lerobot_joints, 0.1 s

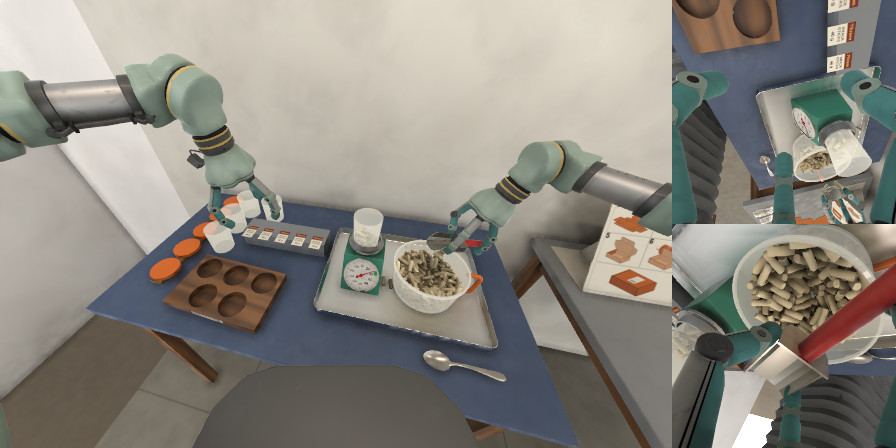R joints 98 59 -97 88 -91 89 -18, 533 -306 966, 7 43 -90, -95 -26 -20, 88, tips 0 -11 147, 67 41 145, -54 41 145. L joints 120 40 -107 98 -96 95 33, 514 183 1069, 10 -15 -98, 99 13 9, 96, tips 0 56 147, 48 -28 147, -49 -28 147. Torso joints 324. Base. Head 0 40. Camera 111 -1 1368, 76 0 -65, 0 -100 0
{"right_j1.pos": 98.5, "right_j2.pos": 58.7, "right_j3.pos": -96.9, "right_j4.pos": 87.7, "right_j5.pos": -91.3, "right_j6.pos": 89.2, "right_j7.pos": -17.9, "right_grip.pos": 62, "right_thumb_x.pos": 0.0, "right_thumb_y.pos": -10.6, "right_thumb_z.pos": 147.1, "right_index_x.pos": 66.6, "right_index_y.pos": 41.0, "right_index_z.pos": 144.6, "right_middle_x.pos": -53.6, "right_middle_y.pos": 41.5, "right_middle_z.pos": 145.1, "left_j1.pos": 120.3, "left_j2.pos": 40.2, "left_j3.pos": -106.9, "left_j4.pos": 98.5, "left_j5.pos": -96.0, "left_j6.pos": 95.3, "left_j7.pos": 33.0, "left_grip.pos": 68, "left_thumb_x.pos": 0.0, "left_thumb_y.pos": 56.2, "left_thumb_z.pos": 146.5, "left_index_x.pos": 48.3, "left_index_y.pos": -28.0, "left_index_z.pos": 146.6, "left_middle_x.pos": -48.6, "left_middle_y.pos": -28.1, "left_middle_z.pos": 146.6, "t1.pos": 324.3, "forward.pos": 0.0, "left.pos": 0.0, "turn_left.pos": 0.0, "pan.pos": 0.0, "tilt.pos": 40.1}

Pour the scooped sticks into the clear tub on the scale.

{"right_j1.pos": 98.5, "right_j2.pos": 58.7, "right_j3.pos": -96.9, "right_j4.pos": 87.7, "right_j5.pos": -91.4, "right_j6.pos": 89.2, "right_j7.pos": -17.8, "right_grip.pos": 52, "right_thumb_x.pos": 0.0, "right_thumb_y.pos": 11.7, "right_thumb_z.pos": 133.4, "right_index_x.pos": 65.9, "right_index_y.pos": 30.9, "right_index_z.pos": 146.2, "right_middle_x.pos": -48.4, "right_middle_y.pos": 20.5, "right_middle_z.pos": 146.8, "left_j1.pos": 120.3, "left_j2.pos": 40.2, "left_j3.pos": -106.9, "left_j4.pos": 98.5, "left_j5.pos": -96.0, "left_j6.pos": 95.3, "left_j7.pos": 33.0, "left_grip.pos": 68, "left_thumb_x.pos": 0.0, "left_thumb_y.pos": 55.9, "left_thumb_z.pos": 146.4, "left_index_x.pos": 48.6, "left_index_y.pos": -28.2, "left_index_z.pos": 146.6, "left_middle_x.pos": -48.9, "left_middle_y.pos": -28.4, "left_middle_z.pos": 146.6, "t1.pos": 324.3, "forward.pos": 0.1, "left.pos": 0.1, "turn_left.pos": 0.0, "pan.pos": 0.1, "tilt.pos": 40.1}
